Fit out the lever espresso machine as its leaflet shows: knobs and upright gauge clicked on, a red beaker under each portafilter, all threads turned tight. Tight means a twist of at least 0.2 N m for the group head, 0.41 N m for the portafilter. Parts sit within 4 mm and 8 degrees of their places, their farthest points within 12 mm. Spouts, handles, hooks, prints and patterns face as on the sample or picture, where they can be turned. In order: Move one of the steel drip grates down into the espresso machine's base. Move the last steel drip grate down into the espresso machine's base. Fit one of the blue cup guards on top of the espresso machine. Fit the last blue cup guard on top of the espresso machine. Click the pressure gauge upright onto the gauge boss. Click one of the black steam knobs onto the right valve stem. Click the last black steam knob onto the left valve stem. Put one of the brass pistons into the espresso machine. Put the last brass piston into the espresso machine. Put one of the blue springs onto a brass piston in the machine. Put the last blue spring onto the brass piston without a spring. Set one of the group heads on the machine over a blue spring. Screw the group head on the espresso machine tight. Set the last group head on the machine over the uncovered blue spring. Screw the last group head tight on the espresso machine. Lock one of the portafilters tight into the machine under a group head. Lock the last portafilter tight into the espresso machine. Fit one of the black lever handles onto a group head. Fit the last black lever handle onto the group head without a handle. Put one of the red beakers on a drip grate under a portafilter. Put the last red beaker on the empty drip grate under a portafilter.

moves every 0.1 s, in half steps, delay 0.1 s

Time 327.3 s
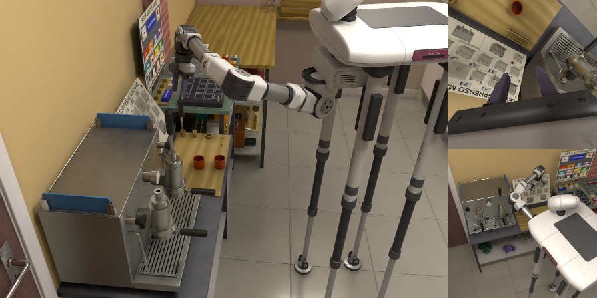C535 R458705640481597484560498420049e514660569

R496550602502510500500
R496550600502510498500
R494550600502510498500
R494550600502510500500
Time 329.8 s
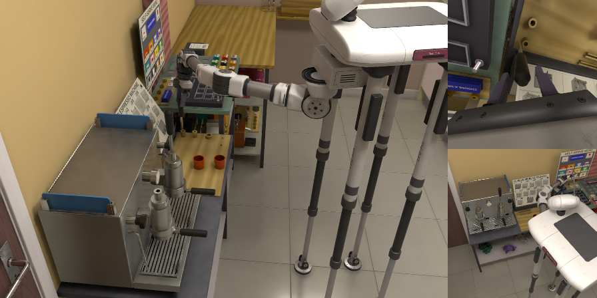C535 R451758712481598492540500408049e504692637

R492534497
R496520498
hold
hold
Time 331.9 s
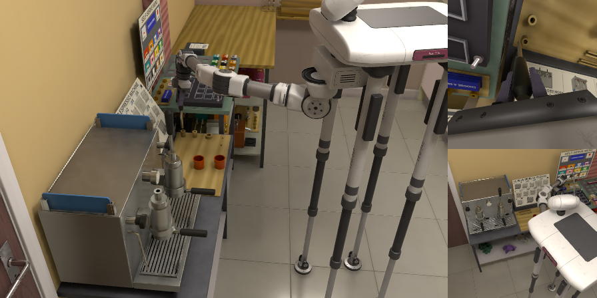C535 R450755712481598492540500408028e504691636

R500494500
hold
hold
R501488480
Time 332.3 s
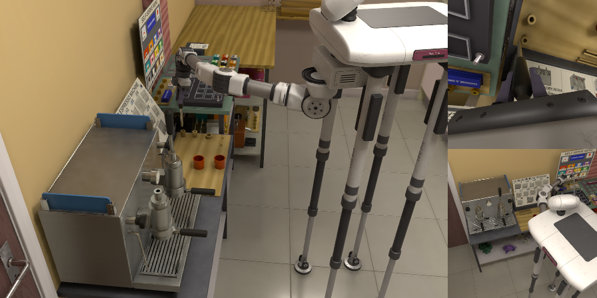C535 R450754712481598492540500408028e504690636

R503474456
R504458430
R509452414500500500500
R510448404
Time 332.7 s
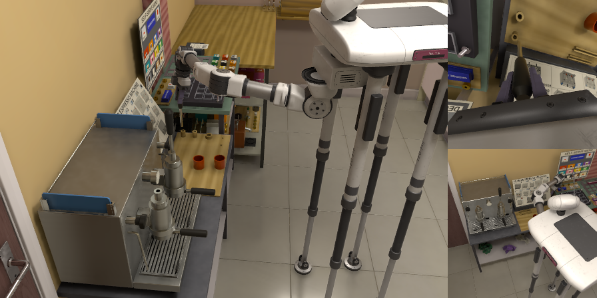C535 R451747701481598492540500408028e501686626

R512450401498500500500
R512450401e502474400
R512450401e510474398
R512450399
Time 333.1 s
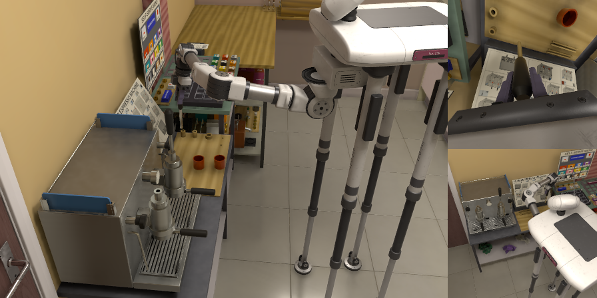C535 R453737680480598492540500408028e500679604

R514450399
R516452401498500500500
R514452401
R514452399
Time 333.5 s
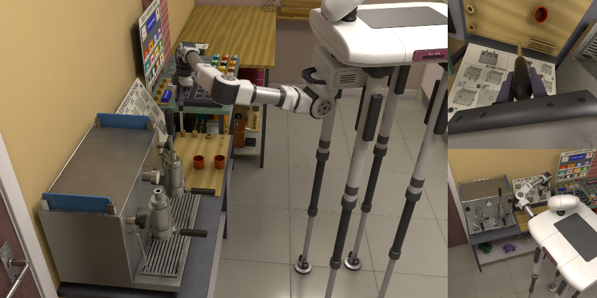C535 R456727659480597491539500408028e504672584

R516452399500500500500
R516454399
R516454401
R518454401498500500500
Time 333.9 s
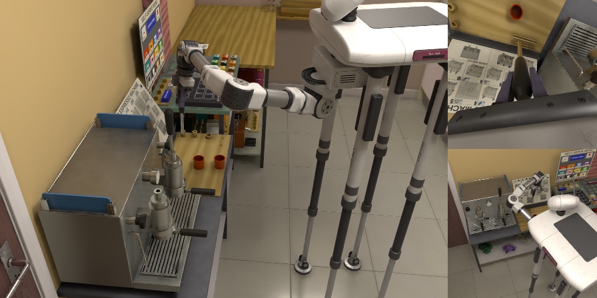C535 R459717637479597491539500408028e513667565

R520456399498500502500
R520456399
R520456399
R520458399
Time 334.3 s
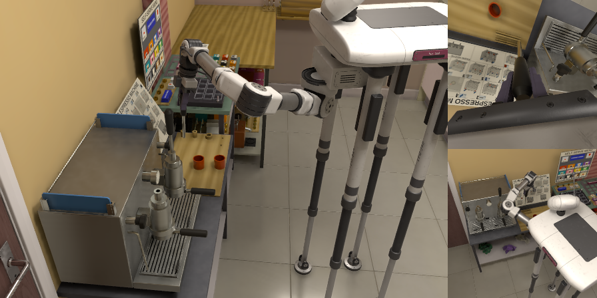C535 R463707616478597491539500408028e526663549

R520458399
R522458399
R522460399498498502500
R520462399
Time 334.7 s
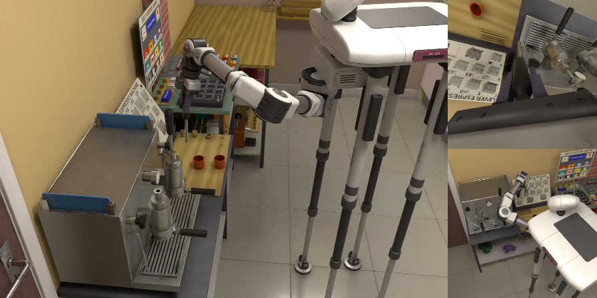C535 R467698594478597490539500408028e540662537

R518462399
R517462397
R513462395498500502500
R507464394
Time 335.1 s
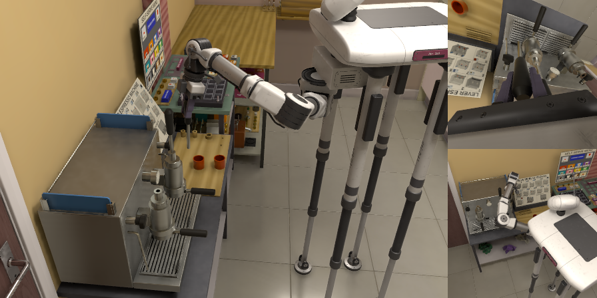C535 R471690572477597490540500408028e553662530

R503464396
R495464397
R487466397498500502500
R479466396
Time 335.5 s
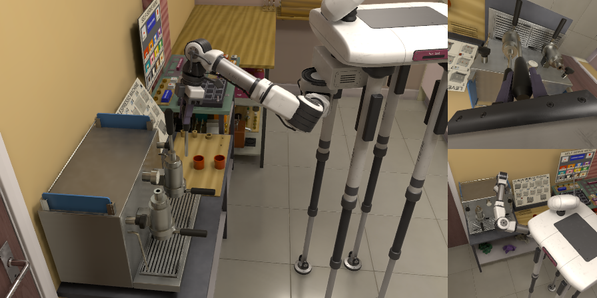C535 R470683550476597489540499408028e561663526

R473468396498500504500
R466470400
R460474401
R456478405498500502500
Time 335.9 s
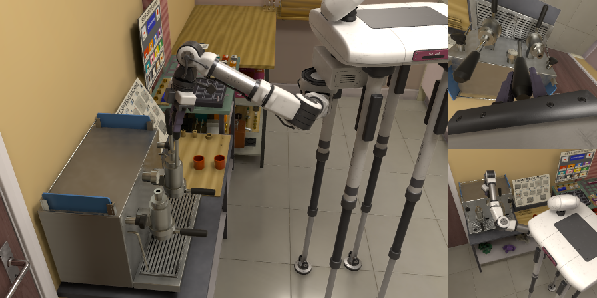C535 R464676528475596488540499408028e560662527

R454486409496500504500
R461500427
R469514448
R480524471
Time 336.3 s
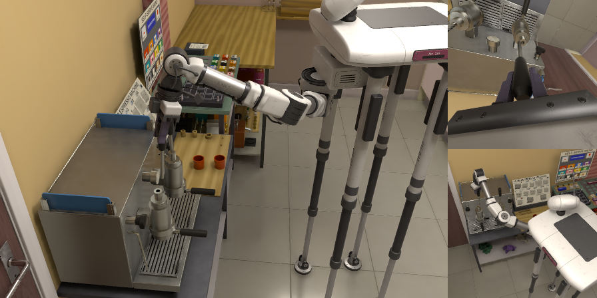C535 R455674510473596487540498408028e551660532

R491528489
R498518498
R500506500
hold
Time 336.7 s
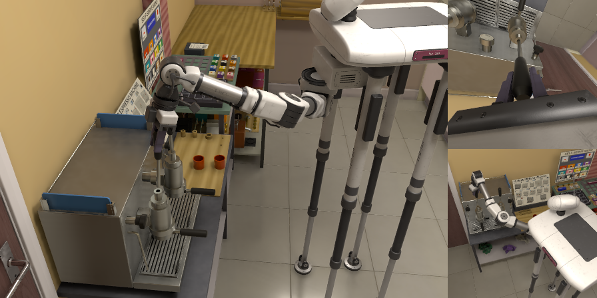C535 R453679508473595486540498408028e549663532

hold
R496514498502498502500
R494526498
R496524498500500502500
R498512500
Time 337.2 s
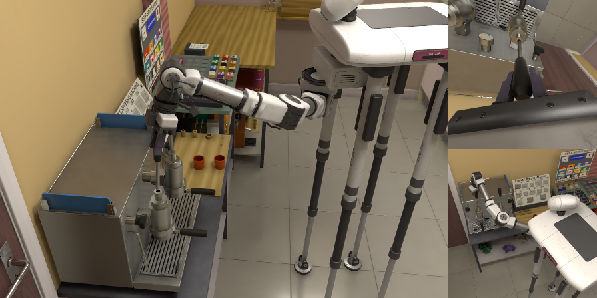C535 R453682507472595487541499409028e549664531

R500504500502500498500
R498504500505500492500
R490506495505500488500
R484510495507500486500
